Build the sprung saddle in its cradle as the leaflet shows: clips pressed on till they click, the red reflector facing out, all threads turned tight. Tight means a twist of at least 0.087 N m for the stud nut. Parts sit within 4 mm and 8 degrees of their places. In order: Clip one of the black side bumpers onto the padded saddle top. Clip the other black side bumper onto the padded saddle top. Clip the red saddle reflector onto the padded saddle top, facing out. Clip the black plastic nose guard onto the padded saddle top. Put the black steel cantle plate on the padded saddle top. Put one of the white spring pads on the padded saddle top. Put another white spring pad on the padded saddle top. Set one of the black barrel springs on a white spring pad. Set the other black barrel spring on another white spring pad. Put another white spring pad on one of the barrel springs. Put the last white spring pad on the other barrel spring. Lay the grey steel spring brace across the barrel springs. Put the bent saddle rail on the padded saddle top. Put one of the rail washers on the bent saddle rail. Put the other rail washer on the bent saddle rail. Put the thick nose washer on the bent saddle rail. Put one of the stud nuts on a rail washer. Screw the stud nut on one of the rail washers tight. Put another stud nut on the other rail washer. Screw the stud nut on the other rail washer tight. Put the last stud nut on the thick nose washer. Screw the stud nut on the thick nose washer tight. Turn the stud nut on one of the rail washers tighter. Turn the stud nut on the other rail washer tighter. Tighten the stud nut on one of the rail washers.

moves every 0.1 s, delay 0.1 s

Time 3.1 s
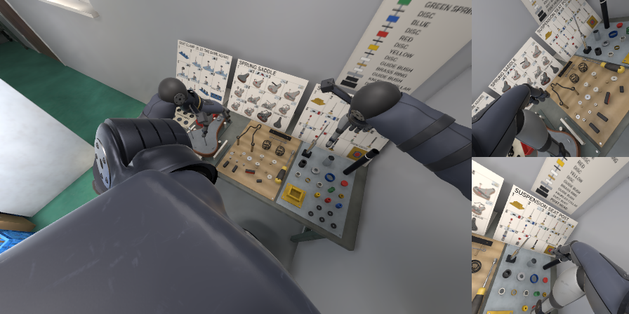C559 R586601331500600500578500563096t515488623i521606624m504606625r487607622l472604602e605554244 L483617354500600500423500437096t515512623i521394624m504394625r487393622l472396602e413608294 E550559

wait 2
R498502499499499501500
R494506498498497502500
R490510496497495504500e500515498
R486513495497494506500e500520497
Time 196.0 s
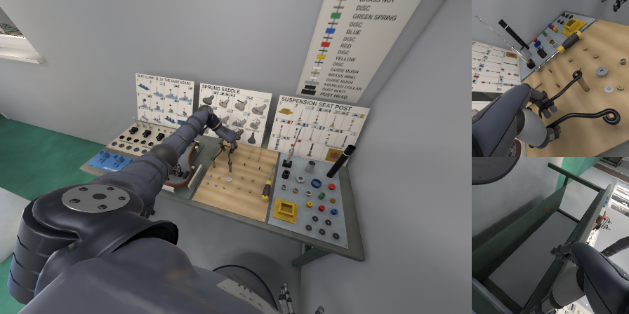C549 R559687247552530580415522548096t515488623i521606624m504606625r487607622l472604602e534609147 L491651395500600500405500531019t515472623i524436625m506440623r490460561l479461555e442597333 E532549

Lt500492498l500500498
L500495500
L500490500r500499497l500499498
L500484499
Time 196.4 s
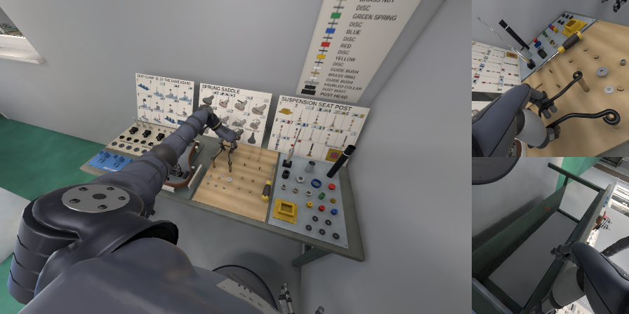C549 R559687247552530580415522548096t515488623i521606624m504606625r487607622l472604602e534609147 L491649395500600500405500531019t515471623i524435625m506440623r490460559l479461553e442597333 E532549

L497480499
L486477498
L473477496t500493499r500499499l500499499
L461478493500499500500
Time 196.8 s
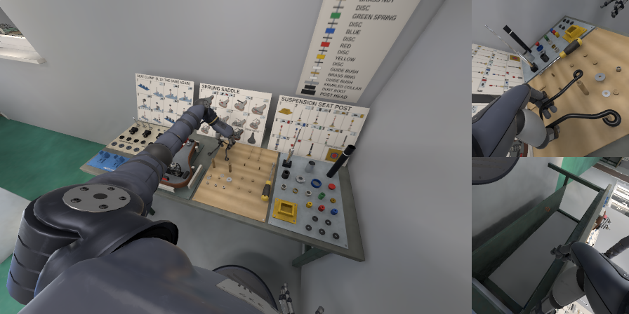C549 R559687247552530580415522547096t515488623i521606624m504606625r487607622l472604602e534609147 L485641394500600500405500531018t514471623i524435625m506440623r490459557l478460551e434596332 E532549

L453481490
L450483490500499500500r499498499l500499500
L450486490
L450488490500499500500
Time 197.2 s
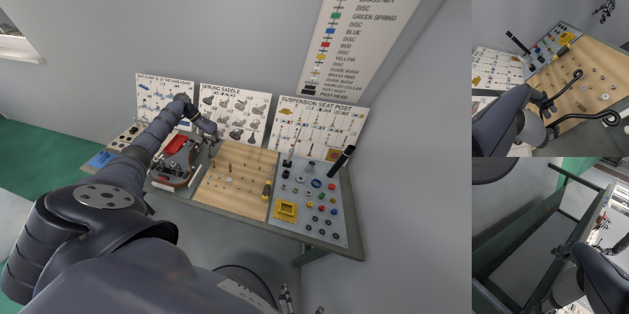C549 R559687247552530580415522547096t515488623i521606624m504606625r487607622l472604602e534609147 L464633390500600501404500529019t514471623i524435625m506440623r490457556l478458551e419593327 E532549

L449489490
L449490490
L450492490
L455495491499499500500
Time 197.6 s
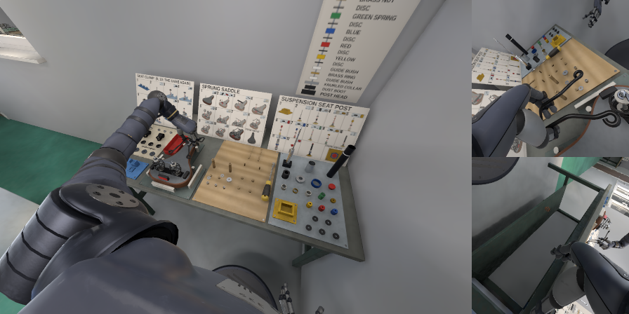C549 R559687247552530580415522547096t515488623i521606624m504606625r487607622l472604602e534609147 L442629386501600501404500529019t514471623i524435625m506440623r489457556l478458551e406588320 E532549

L462498493
L472501495t503493499i499507498
L481503496500500501500
L491503498
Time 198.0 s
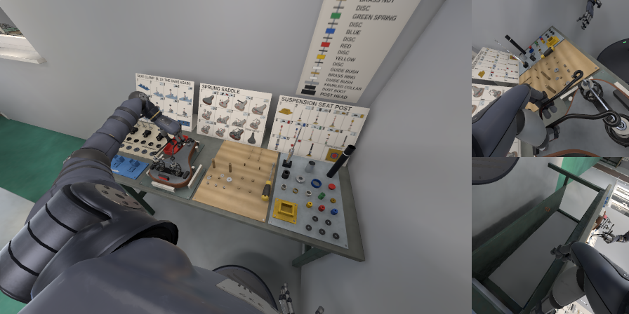C549 R559687247552530580415522547096t515488623i521606624m504606625r487607622l472604602e534609147 L430629384501600500404501528019t514471623i524436625m506440623r489457556l478458551e401585317 E532549

hold
hold
hold
L500500499503499498500
